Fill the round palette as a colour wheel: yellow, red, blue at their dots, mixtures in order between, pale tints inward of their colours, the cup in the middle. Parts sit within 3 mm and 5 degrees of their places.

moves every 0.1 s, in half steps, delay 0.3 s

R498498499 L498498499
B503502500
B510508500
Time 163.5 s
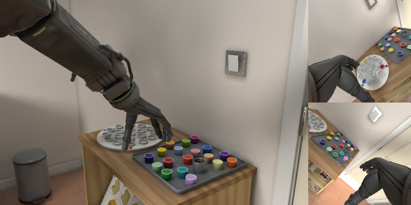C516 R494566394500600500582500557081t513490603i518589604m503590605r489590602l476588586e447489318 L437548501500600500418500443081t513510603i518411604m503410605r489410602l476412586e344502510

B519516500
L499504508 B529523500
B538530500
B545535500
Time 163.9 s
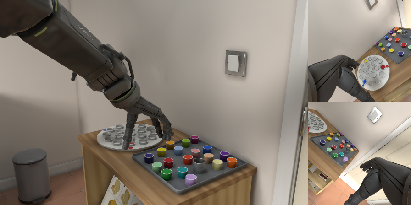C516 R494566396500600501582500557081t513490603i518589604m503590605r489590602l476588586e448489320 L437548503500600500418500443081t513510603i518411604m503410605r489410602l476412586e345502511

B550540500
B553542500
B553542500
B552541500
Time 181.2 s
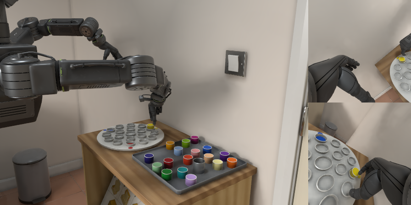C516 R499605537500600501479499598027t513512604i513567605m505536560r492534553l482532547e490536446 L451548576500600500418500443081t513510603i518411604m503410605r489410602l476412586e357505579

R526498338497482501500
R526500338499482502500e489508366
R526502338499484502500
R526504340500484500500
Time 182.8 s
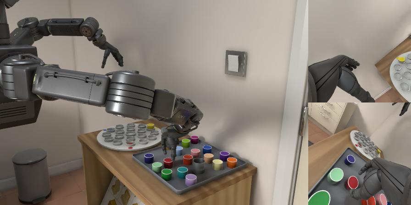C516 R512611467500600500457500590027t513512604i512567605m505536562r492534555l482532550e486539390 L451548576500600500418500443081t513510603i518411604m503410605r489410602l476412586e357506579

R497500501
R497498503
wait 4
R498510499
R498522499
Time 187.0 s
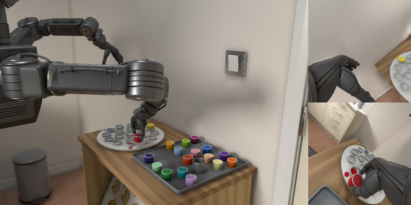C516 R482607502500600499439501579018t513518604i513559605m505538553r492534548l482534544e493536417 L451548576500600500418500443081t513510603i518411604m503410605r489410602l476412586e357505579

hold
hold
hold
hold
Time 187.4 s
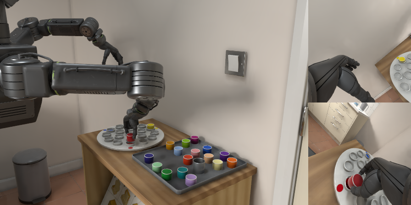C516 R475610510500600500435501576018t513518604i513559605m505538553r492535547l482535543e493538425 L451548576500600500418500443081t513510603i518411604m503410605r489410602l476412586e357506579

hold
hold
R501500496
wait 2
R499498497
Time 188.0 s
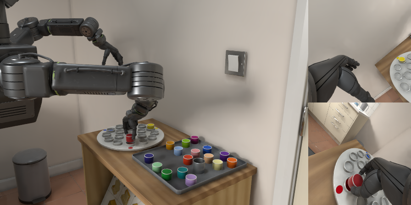C516 R475611510500600500435500576018t513518604i513559605m505538553r492535547l482535543e493539426 L451548576500600500418500443081t513510603i518411604m503410605r489410602l476412586e357506579

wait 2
R499502497
R499506497
R498516499
R498522499
R496522499e499508508
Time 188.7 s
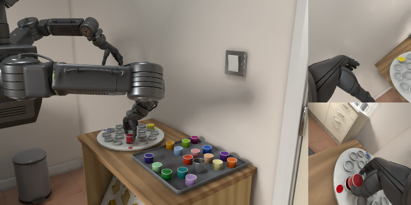C516 R475611510500600500435500576018t513518604i513559605m505538553r492535547l482535543e493539425 L451548576500600500418500443081t513510603i518411604m503410605r489410602l476412586e357506579

R499518497
hold
hold
hold
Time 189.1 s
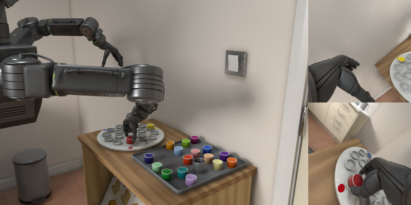C516 R475614510500600500435500576018t513518604i513559605m505538553r492535547l482535543e493541426 L451548576500600500418500443081t513510603i518411604m503410605r489410602l476412586e357506579

R498500499
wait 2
R498502499t501506499i501494499
Rt500501500i500501500
Rt500499500
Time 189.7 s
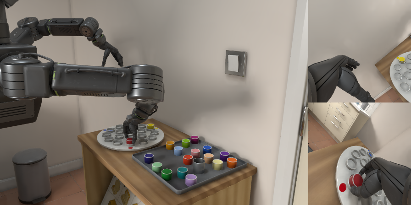C516 R475615510501600500435500576019t513517604i513559605m505538553r492535547l482535543e493541427 L451548576500600500418500443081t513510603i518411604m503410605r489410602l476412586e357505579

R499498497t500499500i500502500
R501488498t500498500i500502500
R504476495500502500500t500497500i500503500
R520460493500506500500t500496500i500505500m500499503r500499503l500500502
R539450488500510500500m500500505l500499502
R570452481500522500500m500500505r500498504l500498505
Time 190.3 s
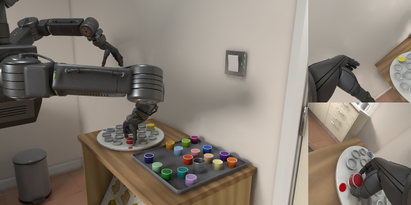C516 R475615510500600500435500576022t513515604i513562605m505538553r492535547l482535543e493541427 L451548576500600500418500443081t513510603i518411604m503410605r489410602l476412586e357505579

R598460475500532500500m500500505r500499505l500499503e500484461
R616472469500542500500m500500504e499488459
R619484468500548500500m500500503l500500501e500490468
R614494468500550500500m500500502r500501502l501500503e499494471
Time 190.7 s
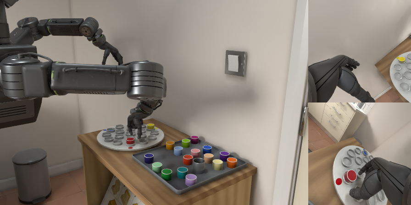C516 R482608509500600500441500580027t513512604i513567605m505537558r492533551l482533546e493538423 L451548576500600500418500443081t513510603i518411604m503410605r489410602l476412586e357505579

R609498471500550500500e499496480
R606498472501550498500
R604498473501552498500
R604498473501552498500
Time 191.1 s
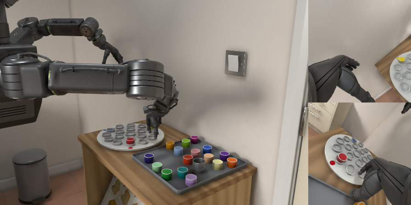C516 R500606504500600500462500592027t513512604i513567605m505537562r492534555l482533549e493536417 L451548576500600500418500443081t513510603i518411604m503410605r489410602l476412586e357505579

R604498473500552500500
R604498471500550500500
R606498472500550500500
R615500471501550498500e504502523
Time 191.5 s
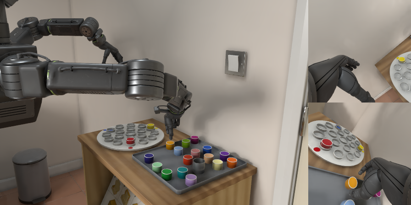C516 R516606500500600500488500599027t513512604i513567605m505537562r492534556l482533550e493535414 L451548576500600500418500443081t513510603i518411604m503410605r489410602l476412586e357505579

R620504471501550498500
R613510470499544497500
R599518473499536497500
R573524480
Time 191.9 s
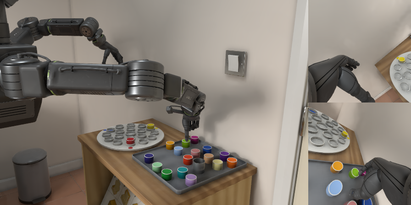C516 R533606496499600500515500599027t513512604i513567605m505537562r492534556l482533550e493536415 L451548576500600500418500443081t513510603i518411604m503410605r489410602l476412586e357505579

R546528486501512498500
R522522494
hold
hold
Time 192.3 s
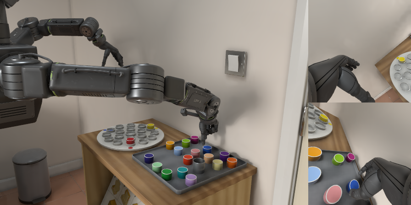C516 R549609492499600500532500595027t513512604i513567605m505537562r492534556l482533550e493539420 L451548576500600500418500443081t513510603i518411604m503410605r489410602l476412586e357506579

R498500499
hold
hold
R498498499
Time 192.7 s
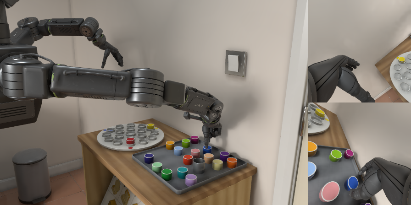C516 R551611492500600500534500594027t513512604i513567605m505537562r492534556l482533550e493542422 L451548576500600500418500443081t513510603i518411604m503410605r489410602l476412586e357506579

hold
R498504499
R496514499
R496524499
R496530499
R496526499
hold
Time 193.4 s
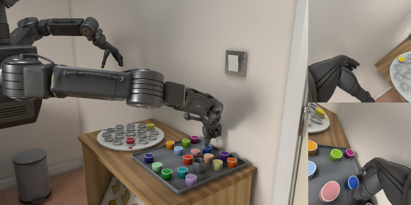C516 R551612492500600500534500594027t513512604i513567605m505537562r492534556l482533550e493543422 L451548576500600500418500443081t513510603i518411604m503410605r489410602l476412586e357506579

hold
hold
hold
hold
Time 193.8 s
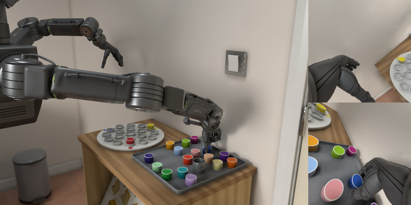C516 R551616492500600500534500594027t513512604i513567605m505537562r492534556l482533550e493546423 L451548576500600500418500443081t513510603i518411604m503410605r489410602l476412586e357506579

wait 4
Rt500505500i500495500
R496500499
Rt500505500i500495500
Rt500504500i500495500
Rt500504500i500495500
R498498499t500501500i500499500
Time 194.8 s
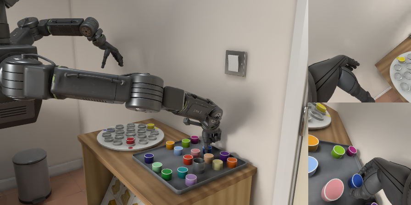C516 R550617492500600500534500594022t513515604i513563605m505537562r492534556l482533550e493546423 L451548576500600500418500443081t513510603i518411604m503410605r489410602l476412586e357506579

Rt500505499i501495499m500500499r500500499l500500499
R498494499t500509498i501490498m500500497r500500497l500500498
R496486500t500511497i501488497
R491474501t501511498m500500497l500500498
R479458509500498500500t501512497i501488497m500500497r500500498l500500498
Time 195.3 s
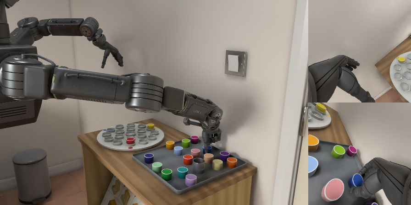C516 R550617492500600500534500594018t513518604i513560605m505537562r492534555l482533550e493546423 L451548576500600500418500443081t513510603i518411604m503410605r489410602l476412586e357506579

R462448519500494500500t501512498r499500498e504454489
R431448537500488500500m500500497r499500498l501500498
R404456550500482500500
R385470561500474500500m500500498r500500498l500500498
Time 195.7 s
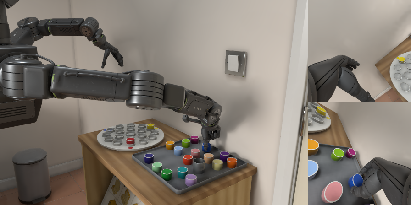C516 R549613493500600500533500594017t513518604i512559605m505537557r492534552l482533547e493544422 L451548576500600500418500443081t513510603i518411604m503410605r489410602l476412586e357506579

R374484568500470500500m500500498r500501498
R368492572499466502500e500478526
R367496574499462502500e500482539
R368498572499460502500m500501499r500501498l500501499e499486545
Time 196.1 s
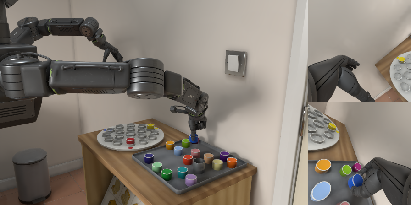C516 R536607500500600500524499597017t513518604i512559605m505537555r492534550l482533545e493536420 L451548576500600500418500443081t513510603i518411604m503410605r489410602l476412586e357505579

R368498572500458500500e498492549
R368498570500458500500e496496552
R368498570502458501500e495502561
R368498570501458503500
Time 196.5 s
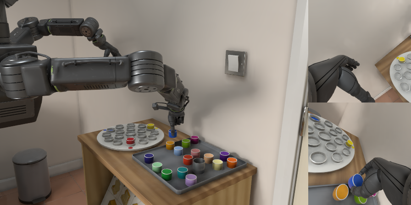C516 R516606512500600500505500600018t513518604i512559605m505538553r492535548l482534544e493532424 L451548576500600500418500443081t513510603i518411604m503410605r489410602l476412586e357505579

R368498572501458503500
R368498572500458500500
R366500571500458500500e481510579
R368498570502460501500e478512582
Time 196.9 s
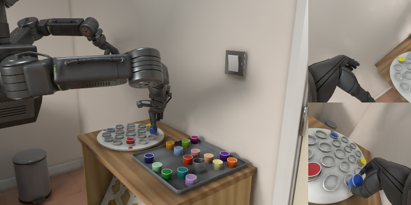C516 R496606523500600500483500598018t513518604i512559605m505538553r492535547l482534543e493531432 L451548576500600500418500443081t513510603i518411604m503410605r489410602l476412586e357505579

R368498570502462501500e473516588
R368500570502464501500e468518591
R371502569500468500500e461518590
R383508561500472500500e459518587
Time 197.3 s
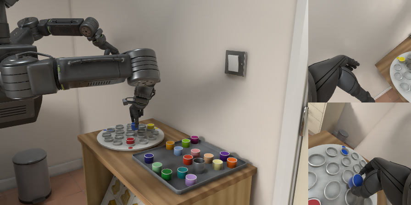C516 R476606534500600500462500592018t513518604i512559605m505538553r492535547l482534543e490532444 L451548576500600500418500443081t513510603i518411604m503410605r489410602l476412586e357505579

R401512553500478500500
R427518537
R452522524502492501500
R472518510
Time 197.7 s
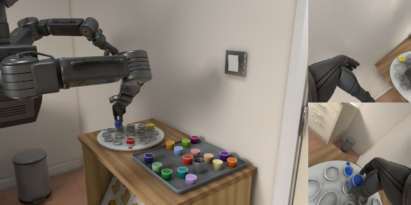C516 R457607545500600500446500584018t513518604i512559605m505538553r492535547l482534543e485534457 L450548576500600500418500443081t513510603i518411604m503410605r489410602l476412586e357505579

hold
hold
hold
hold
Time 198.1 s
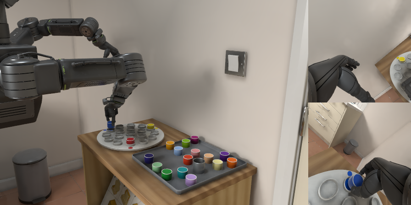C516 R449610549500600500442500582018t513518604i512559605m505538553r492535547l482534543e480537465 L451548576500600500418500443081t513510603i518411604m503410605r489410602l476412586e357505579

hold
hold
R501500496
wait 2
R500498496
R500498496
hold
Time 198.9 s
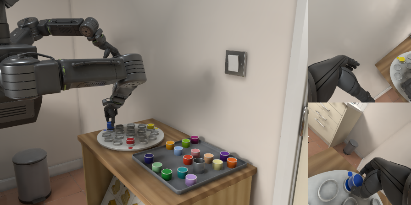C516 R449611549500600500442500582018t513518604i512559605m505538553r492535547l482534543e480537465 L451548576500600500418500443081t513510603i518411604m503410605r489410602l476412586e357506579

hold
R500502496
R498506495
R498514495
R497520497
R499522497
R499518497
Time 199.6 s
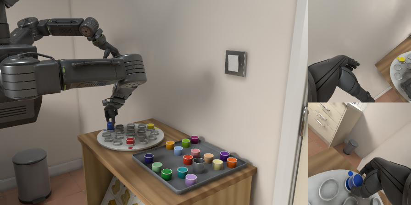C516 R449611549500600500442500582018t513518604i512559605m505538553r492535547l482534543e480538465 L451548576500600500418500443081t513510603i518411604m503410605r489410602l476412586e357506579

hold
R499506497
hold
hold
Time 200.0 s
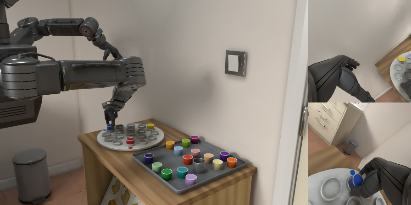C516 R449615549500600500442500582018t513518604i512559605m505538553r492535547l482534543e480540465 L451548576500600500418500443081t513510603i518411604m503410605r489410602l476412586e357506579

hold
Rt500506499i501494499
R500502496t500501500i500500501
Rt500499500i500501500
R500500496t500498500i500501500
R501488496t500498500i500502499
R504474495t500497500i500502500
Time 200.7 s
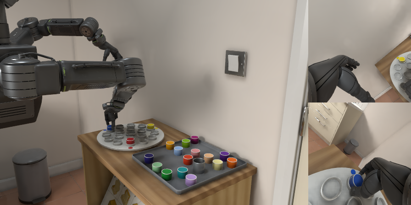C516 R449615549500600500442500582019t512518604i512560605m505538553r492535547l482534543e480540465 L450548576500600500418500443081t513510603i518411604m503410605r489410602l476412586e357506579

R517458485500504500500t500496500i500505500m500499503r500500501l500499502
R534450475500508500500m500500505r500499505l500499504e521464470
R561452456500516500500m500500505e531456444
R587460438500524500500i501501500m500500505r500499502e539456425
